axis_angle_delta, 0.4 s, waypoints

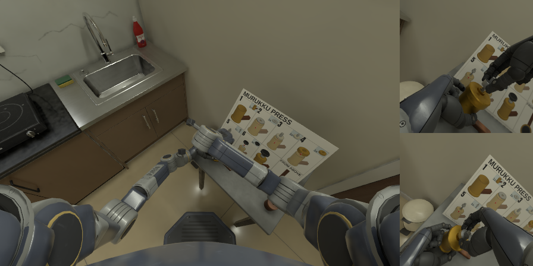R 449 -86 122, 0 0 -100, 70 -72 0, 18, tips 15 30 124, 23 63 125, 7 64 125, -10 43 56, -22 41 51. L 451 -80 47, -17 -95 -25, -99 17 0, 34, tips 16 -13 125, 15 -80 125, 6 -45 63, -10 -43 56, -22 -42 51. Base. Head 0 57. Camera 103 0 762, 54 0 -84, 0 -100 0

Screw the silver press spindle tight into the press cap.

right position: 0.0 -0.1 0.0; rotation: -0.06 0.16 -0.99 1.1; gripper: 2.4; thumb: 0.0 -0.4 0.0; index: 0.0 0.3 0.0; middle: 0.0 0.3 0.0; ring: 0.0 0.0 0.0; little: 0.1 -0.1 0.1
left position: 0.1 0.0 0.0; rotation: 0.72 -0.24 -0.65 0.6; gripper: 1.9; thumb: 0.2 -2.6 -0.5; index: 0.2 2.6 -0.5; middle: 0.0 0.0 0.0; ring: 0.0 0.0 0.0; little: 0.1 0.1 0.1
base: 0.0 0.0 0.0
